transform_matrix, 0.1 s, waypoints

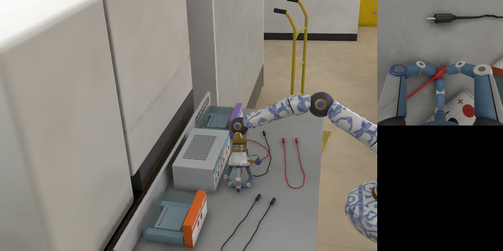R 641 73 5, -6 46 -89, 79 57 24, 23, tips 0 -19 132, 18 10 133, -16 10 132. Base. Camera 325 1571 1109, 28 -84 -47, -96 -28 -7
matrix: -0.613 0.788 -0.062 0.641 0.684 0.568 0.458 0.073 0.396 0.238 -0.887 0.005; gripper: 0.023; thumb: 0.000 -0.019 0.132; index: 0.018 0.010 0.133; middle: -0.016 0.010 0.132
base: 0.000 0.000 0.000

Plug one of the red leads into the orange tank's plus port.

matrix: -0.610 0.790 -0.058 0.641 0.686 0.563 0.461 0.074 0.397 0.241 -0.886 0.002; gripper: 0.013; thumb: 0.000 -0.014 0.132; index: 0.014 0.007 0.133; middle: -0.012 0.007 0.133
